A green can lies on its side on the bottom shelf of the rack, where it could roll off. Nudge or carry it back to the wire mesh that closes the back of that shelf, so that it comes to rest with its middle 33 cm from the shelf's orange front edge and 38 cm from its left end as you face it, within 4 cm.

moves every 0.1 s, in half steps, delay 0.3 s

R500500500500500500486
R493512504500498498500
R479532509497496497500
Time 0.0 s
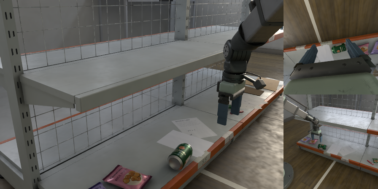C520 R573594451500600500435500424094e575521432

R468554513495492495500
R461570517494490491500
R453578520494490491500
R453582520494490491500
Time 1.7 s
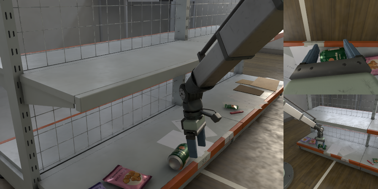C520 R552632460517598490449500414080e548558448

R485520507
R482510510503500505500
R480504513506500511500
R480500513507500513500
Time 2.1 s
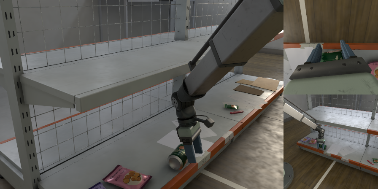C520 R550639461524596486449500414061e542566452

R474502514508500517500
R469504519510500518500
R464504522513500520500
R460504523513500520500
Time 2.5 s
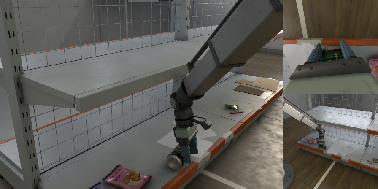C520 R546640463518598489449500414061e542567452

R460504523513500520500
R462502523510500518500
R460502525510500518500
R460502525510500518500
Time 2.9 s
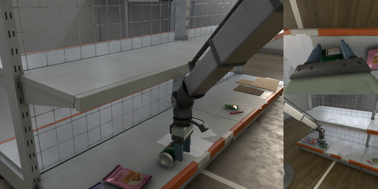C520 R538641468504600498449500414061e542566452

R462502523510500518500
R462502523510500516500
R464502520509500514500
R464502520509500514500
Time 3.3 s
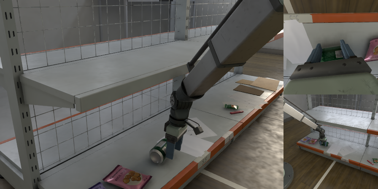C520 R530641473490599506449500414061e542567453

R464502522509500514500
R464502522509500514500
R466502522507500515500
R467502519507500515500
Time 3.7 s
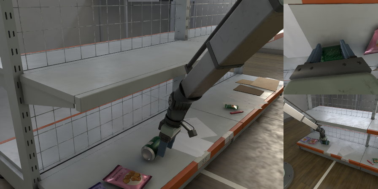C520 R522642478479597513449500414061e540569453

R467502519509500514500
R467502519509500514500
R467502519509500514500
R467500519507500515500
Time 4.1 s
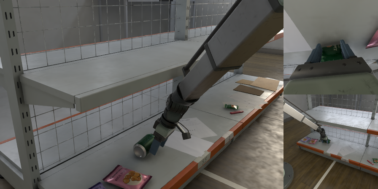C520 R514642482469593519449500414061e538571455

R469500519507500513500
R469502519507500513500
R473502516507500513500
R484500510506500507500
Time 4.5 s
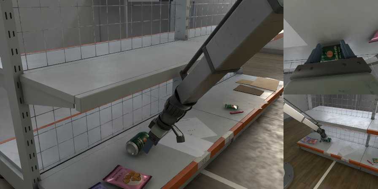C520 R507643486459588524449500414061e537575456

hold
hold
hold
hold
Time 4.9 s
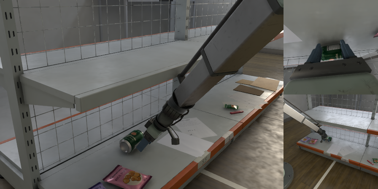C520 R501643490452583529449500414061e535577457

R516498490497500495533
R534496478491500486500
R556488465487500478500
R576482455484500473500
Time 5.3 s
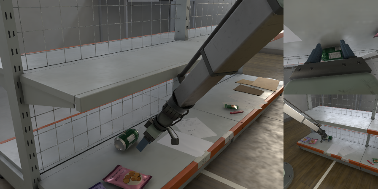C520 R501643490452583529449500414061e535577457

R587474448481500471500
R585472451484500473500
R575474457487500476500
R554482468490500484500
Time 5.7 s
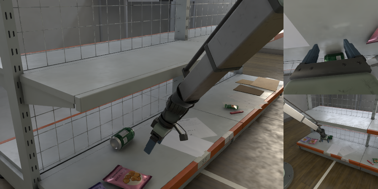C520 R513640483465591521449500414085e539570454

R531490481494500491500
hold
R500500500500500498500
hold
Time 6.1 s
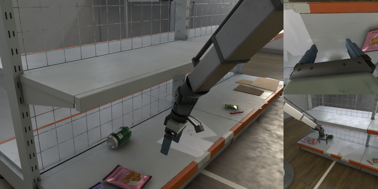C520 R529635474481597512449500414094e546562450

hold
hold
hold
hold
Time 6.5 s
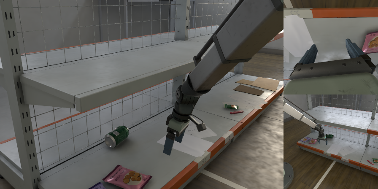C520 R530635473483598511449500414094e546561450

hold
hold
hold
hold
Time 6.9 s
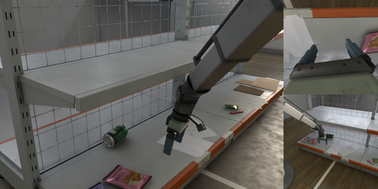C520 R530635473483598511449500414094e546561450

hold
hold
hold
hold
